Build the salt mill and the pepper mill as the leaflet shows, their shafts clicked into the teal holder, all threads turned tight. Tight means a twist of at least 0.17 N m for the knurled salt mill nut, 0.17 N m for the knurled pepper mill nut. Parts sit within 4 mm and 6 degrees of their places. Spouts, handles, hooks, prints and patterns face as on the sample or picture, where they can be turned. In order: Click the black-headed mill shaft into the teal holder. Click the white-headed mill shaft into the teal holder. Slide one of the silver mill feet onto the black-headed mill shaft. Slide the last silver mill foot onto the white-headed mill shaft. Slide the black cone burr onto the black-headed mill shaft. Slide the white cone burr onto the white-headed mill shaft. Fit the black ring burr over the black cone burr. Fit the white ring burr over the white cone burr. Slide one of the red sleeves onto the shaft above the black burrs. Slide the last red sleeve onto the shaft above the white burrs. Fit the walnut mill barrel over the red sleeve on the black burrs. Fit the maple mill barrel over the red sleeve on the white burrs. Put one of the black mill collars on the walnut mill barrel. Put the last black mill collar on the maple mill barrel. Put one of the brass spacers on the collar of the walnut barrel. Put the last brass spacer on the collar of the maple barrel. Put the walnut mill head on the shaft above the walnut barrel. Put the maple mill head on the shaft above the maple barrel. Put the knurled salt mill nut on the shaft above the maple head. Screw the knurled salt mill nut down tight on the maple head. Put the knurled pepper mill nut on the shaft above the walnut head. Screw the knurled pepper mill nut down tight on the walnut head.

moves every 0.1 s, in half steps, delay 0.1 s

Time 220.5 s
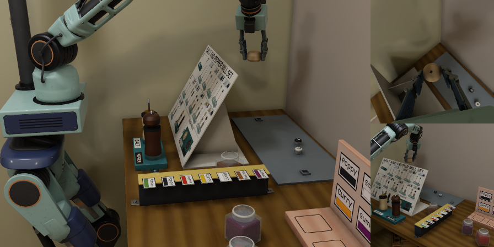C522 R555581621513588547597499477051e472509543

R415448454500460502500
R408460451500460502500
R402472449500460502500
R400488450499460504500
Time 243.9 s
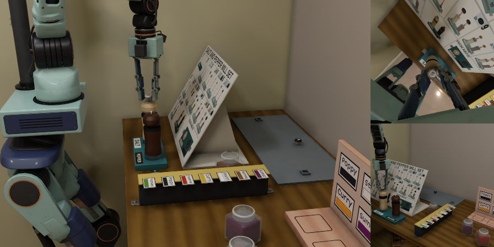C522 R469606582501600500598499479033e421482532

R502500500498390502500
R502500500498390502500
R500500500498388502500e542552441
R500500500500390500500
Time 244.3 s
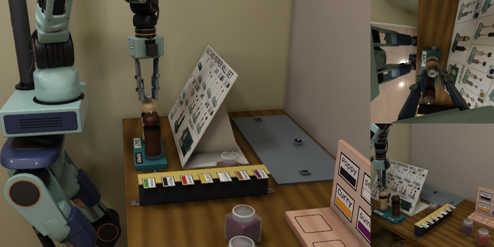C522 R469606582500600500581500558033e431493516

R500500500500388500500
R500500500498390502500
R500500500498388502500
R500500500498388502500
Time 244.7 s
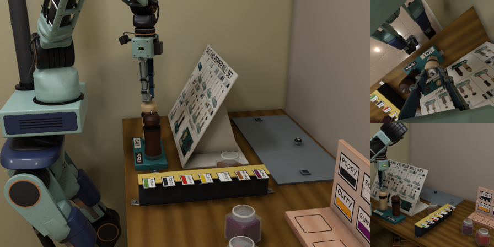C522 R469606582501600500501500600033e443509502

R500500500498390502500
R502500500498390502500
R500500500498390502500
R500500500500396502500
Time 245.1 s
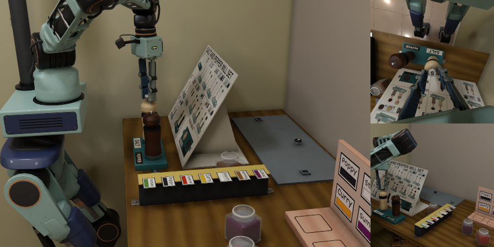C522 R470606582500600499435501576033e449519498

R500502500500408500500
R500502500498446500500
R500500500498480500500
hold
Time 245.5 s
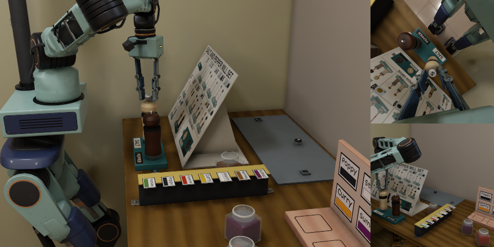C522 R469606582501600499405501531033e454529496

hold
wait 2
R498500500500500500467
hold
R500500500
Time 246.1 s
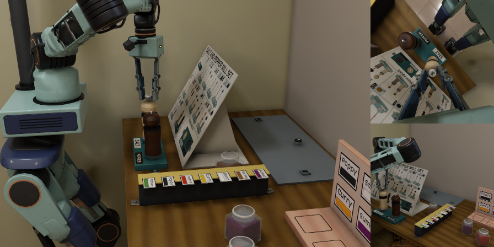C522 R469606582501600499405501531033e454529496

hold
hold
hold
R500500500500520500500
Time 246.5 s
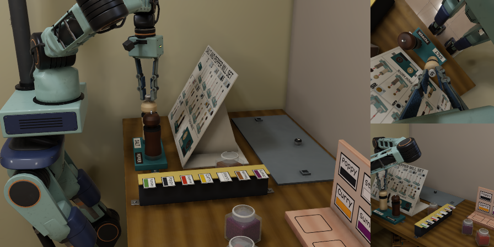C522 R469606582501600499405501531023e454529496

R500500502502556500500
R500500502502586498500
R500500500502602498500
R500500500502610498500
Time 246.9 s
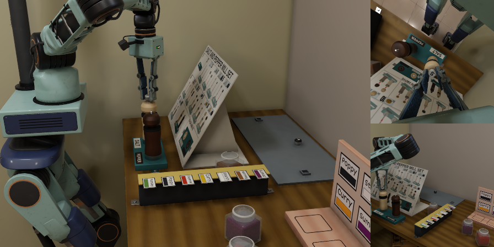C522 R469606582500600500423501564023e451523497

R500500500500614498500
R500502500500612498500
R500502500500612498500e464440533
R500502500499612496500
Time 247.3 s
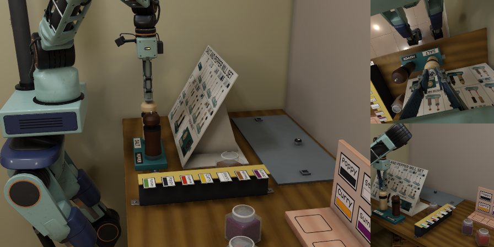C522 R469606582500600500494500600023e443510502

R500502500500610498500
R500502500500610498500
R502502500500612498500
R500502500500612498500
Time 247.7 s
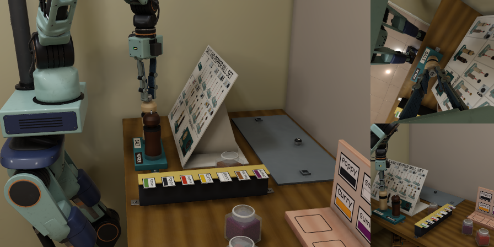C522 R470606582500600500577500564023e432493515

R500502500500612498500
R500502500500610498500
R500502500500612498500
R500502500499612496500
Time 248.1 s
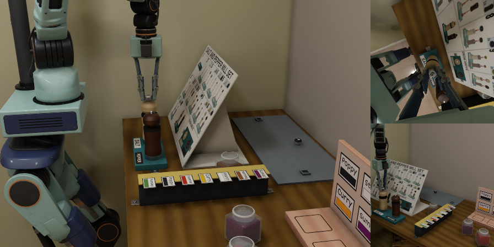C522 R470606582500600500599500485023e423483530

R500502500499610496500
R500502500499610496500
R500504500500610498500
R500504500500612498500
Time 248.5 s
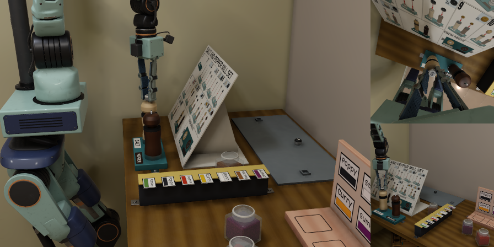C522 R470606582500600500564500423023e417479542

R500504500500612498500
R500504500498610498500
R500504502498612498500
R500504502500612498500e492498529
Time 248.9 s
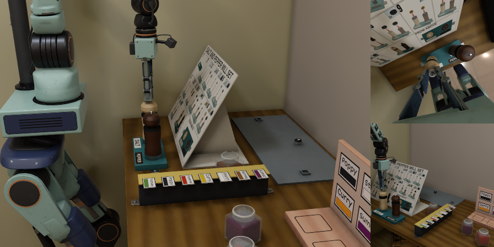C522 R470606581500600500486500401023e412476553

R500504500500612498500
R500504500500610498500
R500504502500612498500
R500504502500610498500
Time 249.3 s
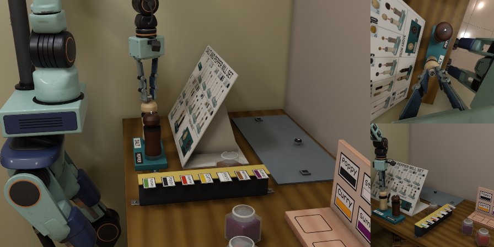C522 R470606581500600500417500444023e411476557

R500504502500610498500
R502504502500610498500
R502506502500610498500
R502506502499606496500
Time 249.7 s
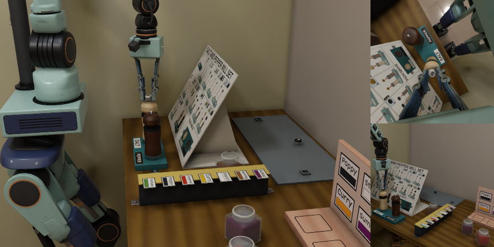C522 R470606581500600500403500523023e411476558

R502506502499596496500e497500508
R502504502500572498510
R502504502500534498500
R502504500500508498500
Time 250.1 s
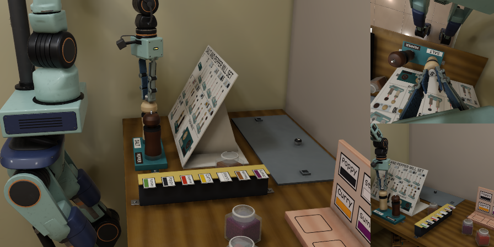C522 R470606581500600500441500581024e411476559

R498500498500500500500
R500500500
hold
hold
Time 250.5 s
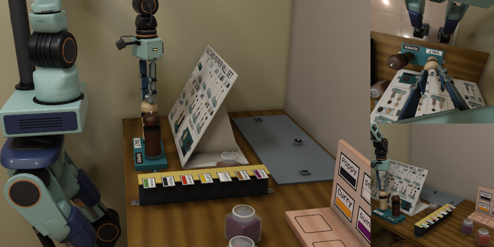C522 R470607581501600500444501583033e411476560

hold
R500500500500462500500
R498500500500422500500
R498500500500400502500
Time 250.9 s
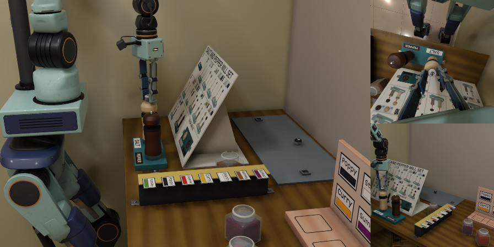C522 R471607581501600500435501576033e411476560

R500500500500392502500
R500500502500390502500
R500500500500388502500e500500498
R500498500500390502500
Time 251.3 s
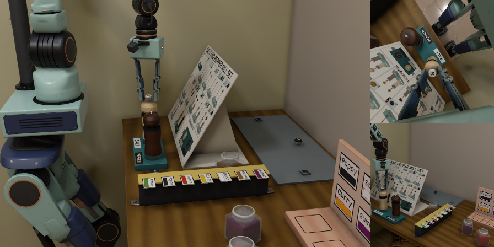C522 R470607582500600500400500508033e411476558

R500500500500388502500e499500496
R500500500500388502500
R500500500500386500500e501500494
R500500500500386500500
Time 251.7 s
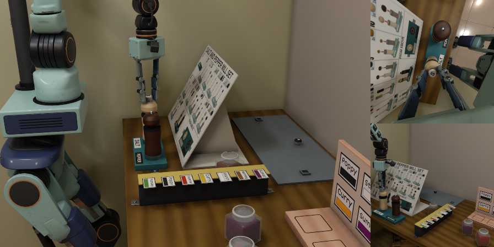C522 R470607581500600500426500432033e411476558

R498500498500390502500
R498500500500388502500
R500500500500388502500e508502475
R500500500500386502500
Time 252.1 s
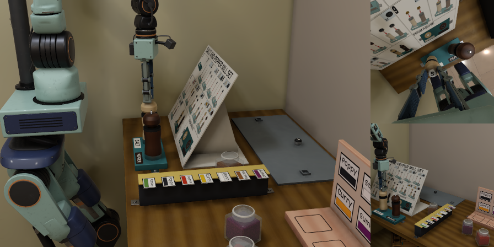C522 R470607582501600500501500400033e412476554

R502498500498388500500
R500498500498388500500
R500500500500390502500e531520431
R500500500500390502500
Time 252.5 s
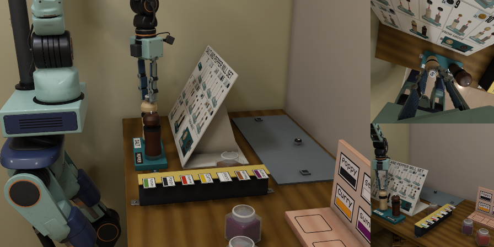C522 R470607582501600499575499434033e417478543

R500500500498390502500
R500500500498390500500
R500500500500390500500
R500500500500390502500
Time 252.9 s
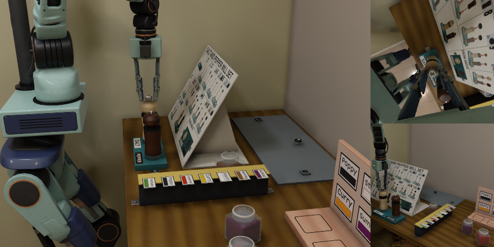C522 R470607582501600499597499522033e427488522

R500500500498392502500
R500500502498390502500
R500500500498388502500
R500500500500390502500
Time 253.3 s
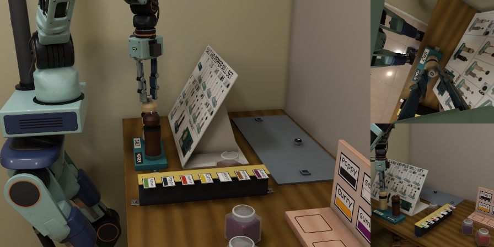C522 R470607582500600500558500582033e435497512

R500500500500390502500
R500500500498390500500
R500500500498388500500
R498500500498388502500
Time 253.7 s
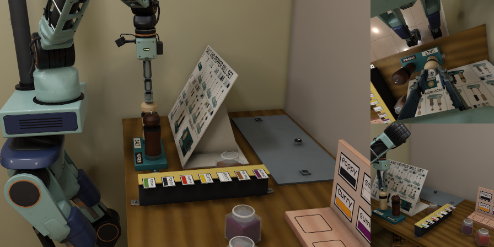C522 R470607582501600500470501595033e446514500

R500500500498388502500
R500500500498396502500
R500500500498410502500
R500500500500446500500
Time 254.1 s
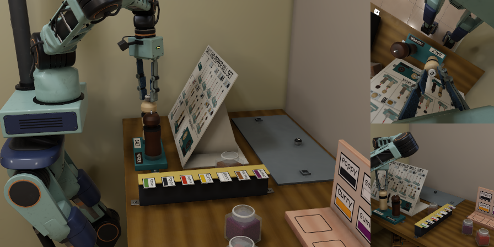C522 R469607582501600499414501552033e452524497

hold
hold
hold
R500500500500500502467
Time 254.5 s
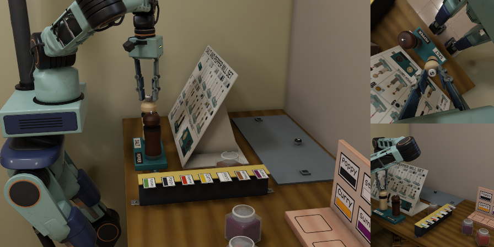C522 R469607582501600500405501530033e454528496

hold
hold
hold
hold
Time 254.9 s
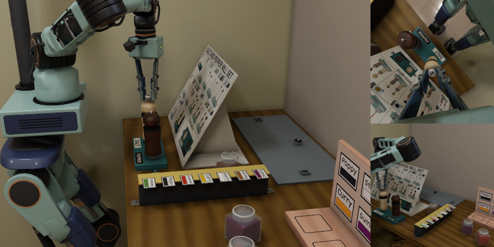C522 R469607582500600500404500530023e454528496

hold
R500500500500508500500
R500500500500540498500
R500500498500574498500
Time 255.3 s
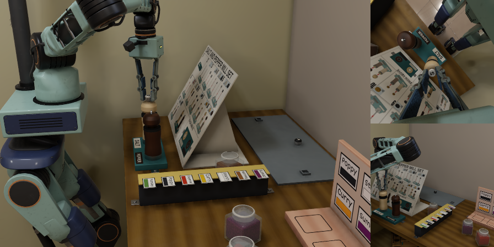C522 R469607582500600500405500532023e454527496

R500500498500596498500
R500500500500606498500
R498502500500610498500
R498502500499614496500
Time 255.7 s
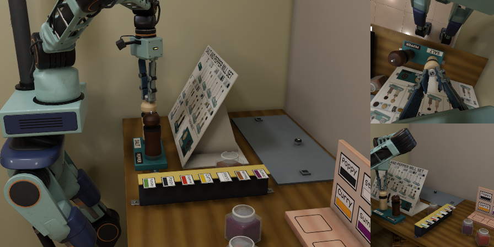C522 R470607582500600500453500588023e446513501

R498502498500612498500
R498502498500610498500
R498502500500612498500
R498502500500612498500
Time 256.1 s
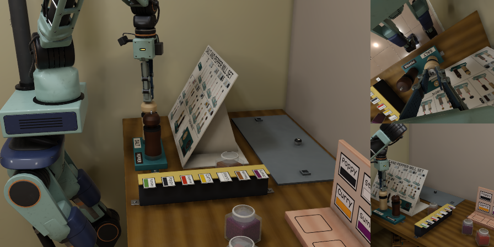C522 R470607582501600500524500597023e439503506

R498502500500612500500
R498502500500612500500
R498502500500612498500
R498502500500612498500
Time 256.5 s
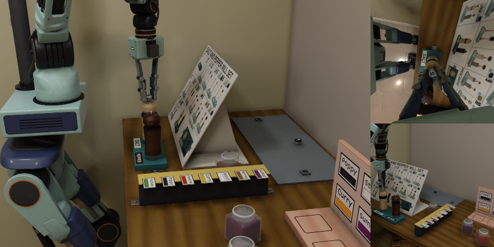C522 R470607581500600500588500547023e430491518

R498502500500610498500
R498502500500612498500
R498502502500612498500e460464587
R500502502500612498500
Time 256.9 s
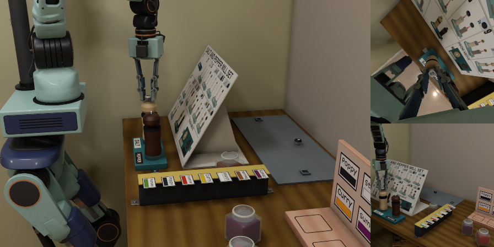C522 R470607581500600500590500456023e418480539

R500504502500610498500
R500504502500612498500
R498504500500612498500
R500504500498612498500
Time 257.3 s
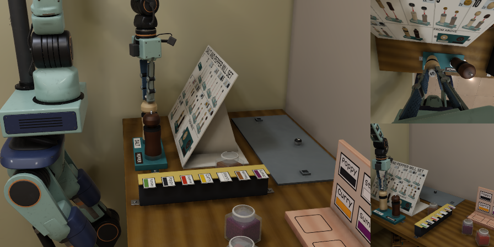C522 R470607581500600500538500408023e414477550

R500504500498610498500
R498504500498608498500
R500504500500608498500
R500504500500610498500
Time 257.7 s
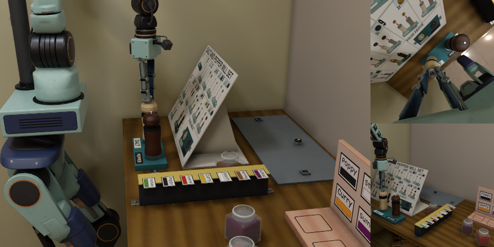C522 R470606581501600500457500410023e412476555

R500504500500612498500
R500504500500612498500
R500504500500612498500e496500517
R500504500500610498500
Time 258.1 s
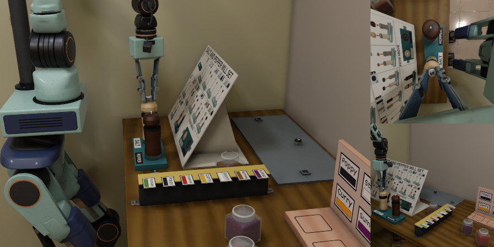C522 R470606581500600500404500472023e411476557

R500504498500610498500
R500506500500608498500
R500506500500602498500
R498506500500590498510
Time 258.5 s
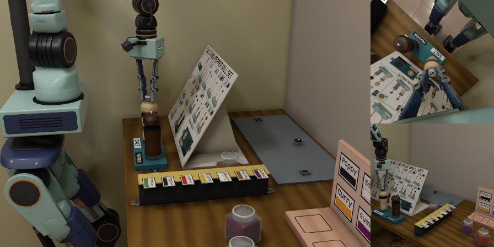C522 R470606581500600500420500560023e411476559

R498506498500554498500
R500504500498518500500
hold
hold
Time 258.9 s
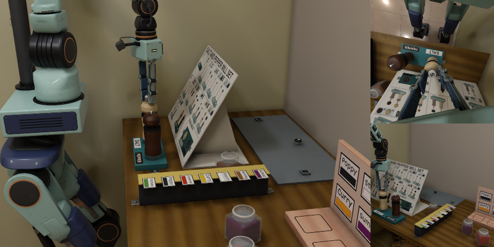C522 R470607581500600500444501583033e411476560

hold
hold
hold
R498500500500462500500
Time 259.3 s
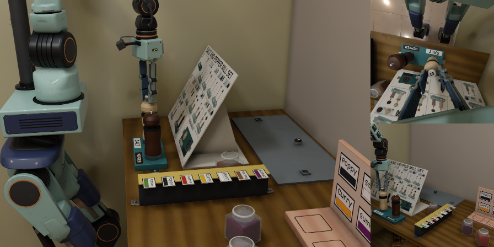C522 R470607581500600499443501582033e411476560

R498500500502422500500
R500500500502400502500e498500498
R500500500500392502500
R500500500498390502500
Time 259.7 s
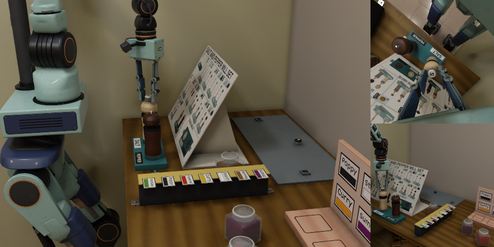C522 R470607581501600500404501528033e411476559

R500500500500390502500
R500500500500390502500e500500498
R500500500500388502500
R500500500500388502500
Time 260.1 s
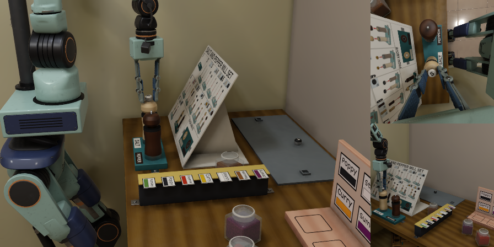C522 R470607581500600499414500449033e411476558

R500500500500388502500e501500492
R500500500500388502500
R500500500500388502500e503500490
R500500500500388502500e504500483
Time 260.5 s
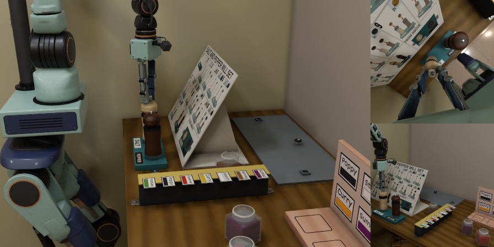C522 R470607581500600499471499404033e412476557

R500500500500388502500e507500479
R500498500500390502500e510502470
R500498500500388502500
R500500498500390500500
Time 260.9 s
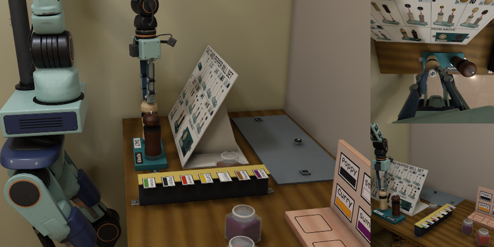C522 R470607581500600500559499419033e414477549

R500500500500386500500e529516431
R500500500500388502500
R500500500498390502500
R502500500498390500500
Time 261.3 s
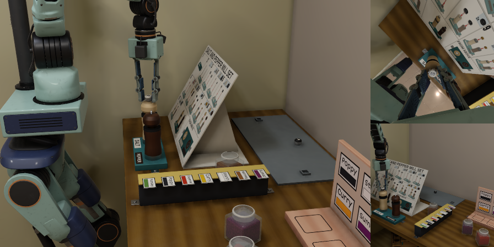C522 R470607581500600500600500491033e422482533

R500500500500390500500
R500500500500392502500
R500500500498390502500e544548437
R500500500498390502500
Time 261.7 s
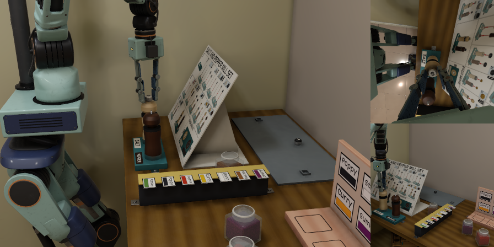C522 R470607582501600500580500560033e429489520

R500500500498390502500
R500500500500390502500
R500500500500390500500
R500500500498390500500
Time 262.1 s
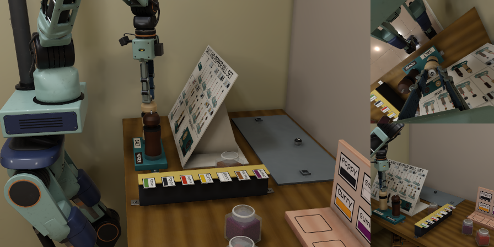C522 R469607582501600500499500600033e440505505

R500500500498390502500
R500500500498390502500
R500500500498390502500
R498500500498396502500
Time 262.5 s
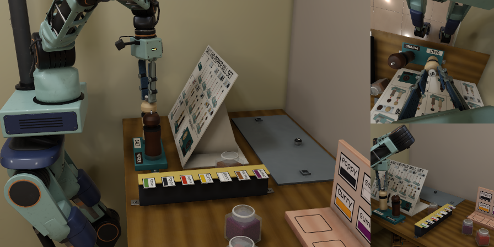C522 R469607582501600500426501567033e449519499

R500500502500410502500
R500500500500446500500
R500500500500482500500
hold
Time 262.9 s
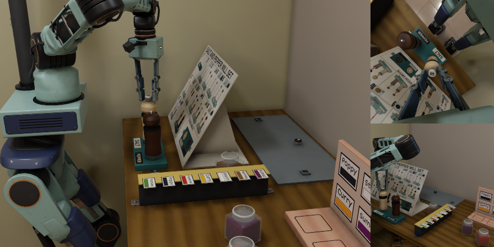C522 R469607582501600500405501530033e452525496

hold
R500500500500500500467
R500500500
hold
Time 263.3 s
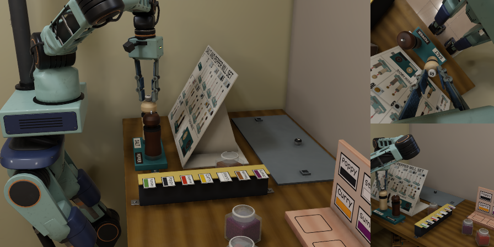C522 R469607582501600500405501530027e452525496

hold
hold
hold
R500500500500506500500
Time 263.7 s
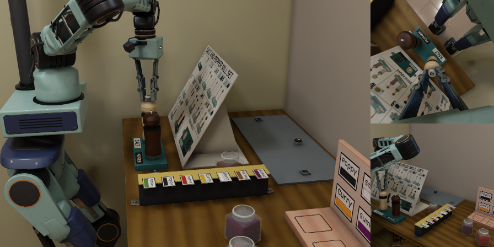C522 R469607582501600500405501530023e452525496

R500500500500538500500
R500500500500576498500
R500500500500598498500
R500500500500608498500
